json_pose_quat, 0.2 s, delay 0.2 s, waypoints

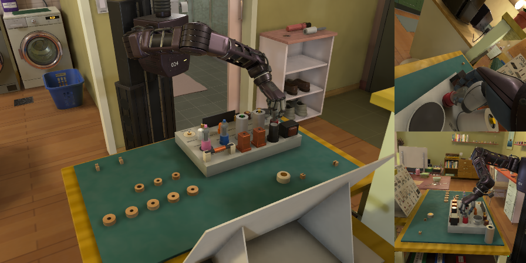R 545 42 111, 2 -2 -100, 99 -13 2, 14, tips 10 27 103, 21 50 104, 0 59 105, -8 36 47, -18 35 43. Base. Camera 1036 -938 640, -58 65 -49, 76 65 -4
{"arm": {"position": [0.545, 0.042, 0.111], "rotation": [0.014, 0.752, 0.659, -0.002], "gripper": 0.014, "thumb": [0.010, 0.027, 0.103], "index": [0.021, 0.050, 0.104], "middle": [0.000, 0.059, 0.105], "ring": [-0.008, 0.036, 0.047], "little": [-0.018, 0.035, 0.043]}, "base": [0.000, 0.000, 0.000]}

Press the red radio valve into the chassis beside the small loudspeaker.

{"arm": {"position": [0.546, 0.039, 0.113], "rotation": [0.015, 0.755, 0.656, -0.003], "gripper": 0.000, "thumb": [0.018, 0.064, 0.081], "index": [0.017, 0.036, 0.097], "middle": [0.004, 0.034, 0.094], "ring": [-0.008, 0.035, 0.047]}}
